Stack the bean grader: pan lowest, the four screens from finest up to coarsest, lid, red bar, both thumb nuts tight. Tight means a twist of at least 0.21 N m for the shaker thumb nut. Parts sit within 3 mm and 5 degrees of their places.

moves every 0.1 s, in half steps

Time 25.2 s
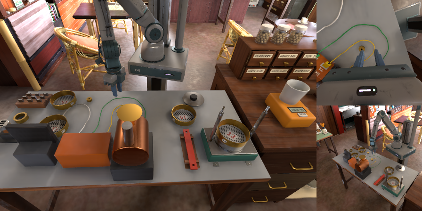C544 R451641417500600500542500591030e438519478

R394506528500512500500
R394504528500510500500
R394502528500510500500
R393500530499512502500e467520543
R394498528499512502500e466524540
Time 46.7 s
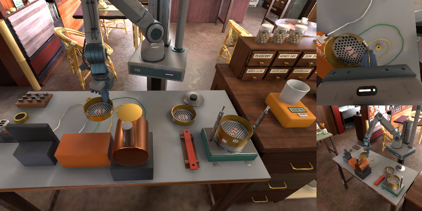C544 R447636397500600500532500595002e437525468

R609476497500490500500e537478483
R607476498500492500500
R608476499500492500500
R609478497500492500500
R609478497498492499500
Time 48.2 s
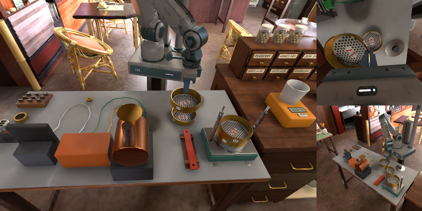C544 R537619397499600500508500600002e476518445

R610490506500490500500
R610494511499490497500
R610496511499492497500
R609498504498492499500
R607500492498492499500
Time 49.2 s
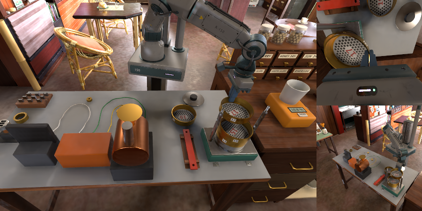C544 R581620382500600500496500600002e507538424

R501506434
R500502463
hold
hold
hold
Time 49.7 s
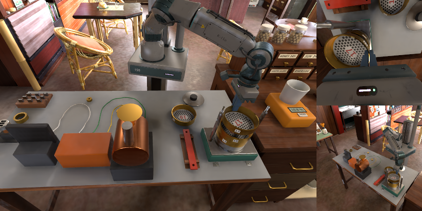C544 R581621373500600500496500600002e510543422

hold
hold
R500510500
R502524501
R502526501
R499518502
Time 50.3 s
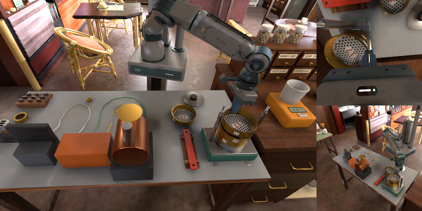C544 R582625373500600500496500600002e510545421

R497512501
R498510499
hold
hold
hold
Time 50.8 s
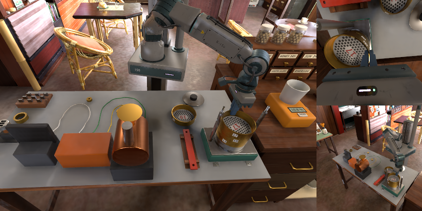C544 R581628373500600500496500600002e510545420

hold
hold
R500500500501500498517
hold
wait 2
R499482502
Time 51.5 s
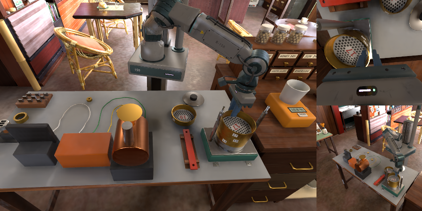C544 R581628373500600500496500600019e510546420

R499452502e496484509
R488442513500500500510e484474513
R469456533
R450482553
R437506569
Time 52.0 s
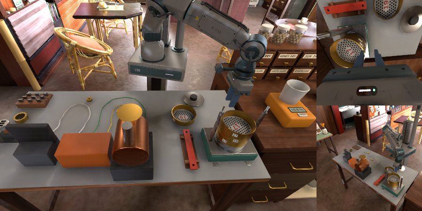C544 R576617380501600500496500600029e502536425

R430526575
R429538573
R430548566e448472526
R431556563e455482520
R429560562e461484521
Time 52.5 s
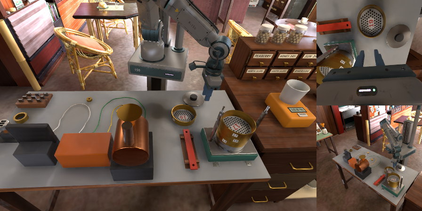C544 R556628398501600500496500600029e488526434

R429556562e467482523
R431554563e472484521
R435556558e479490515
R449558544e491500501
R473558524e506514485
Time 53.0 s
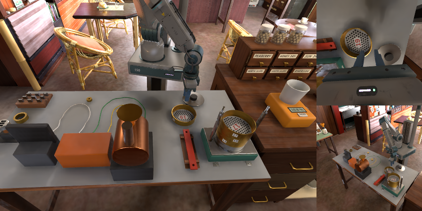C544 R539644414501600500496500600029e481523438

R489544511e510518480
R497522503e506510490
Re503502497
R500498500
hold
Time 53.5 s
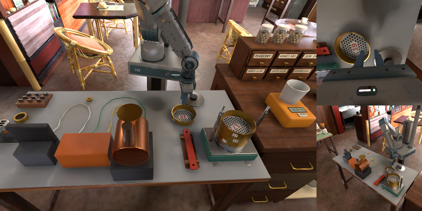C544 R538650415501600500496500600029e483525435

hold
R499516502
R499534502499500502500
R499542502
R500540500
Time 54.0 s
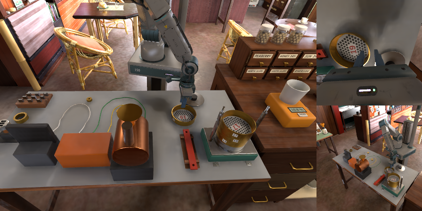C544 R538657415500600500496500600029e486528432

R500532500
R502522501
R499510502
hold
R500500500
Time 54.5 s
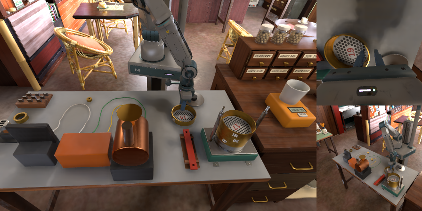C544 R538661416500600500496500600029e488531429

R500500500500500500470
hold
hold
R500500500
R500498500
R500484500e487494505
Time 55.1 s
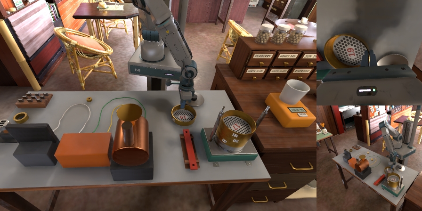C544 R538661416500600500496500600002e488531429

R500468500
R498448499
R500440500
R500458500
hold
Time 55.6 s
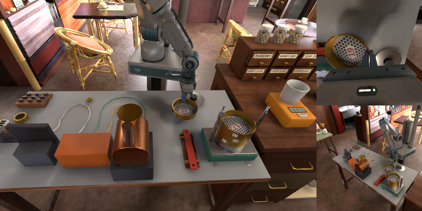C544 R538650416500600500496500600002e483525436

hold
hold
R509472499498500499500
R519444495
R539430488
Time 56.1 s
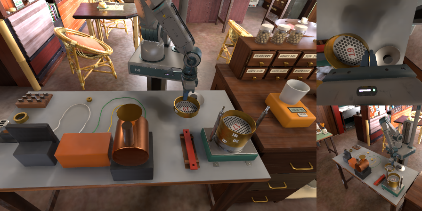C544 R540644415500600500496500600002e483522439

R559428483e511490511
R570428481
R570426481
R568424482
R569424481
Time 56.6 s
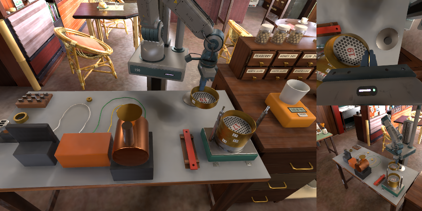C544 R557624410500600500496500600002e488520441

R568428476
R572438471
R574462461
R572486452e550542458
R550502430
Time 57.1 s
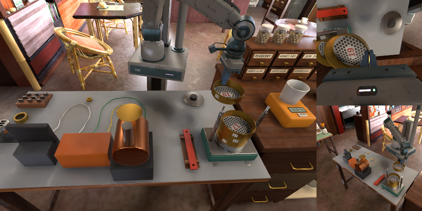C544 R577611401500600500496500600002e500525435

R528508410
R512510403
R506512407
R502510421
R501506440
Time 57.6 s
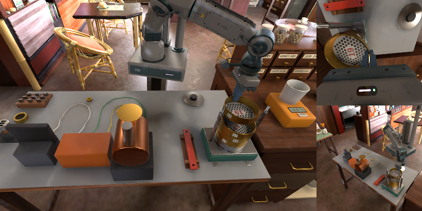C544 R581614377500600500496500600002e508539424

R498502467
hold
hold
hold
R500510500
